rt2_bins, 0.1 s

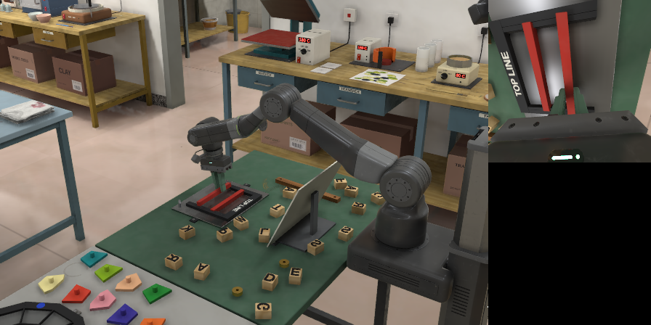R 745 -9 35, -18 0 -98, 98 0 -18, 15. Base. Camera -433 1418 1024, 54 -72 -43, -81 -59 -2

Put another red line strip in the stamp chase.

0 127 128 127 129 119 128 239 128 128 128
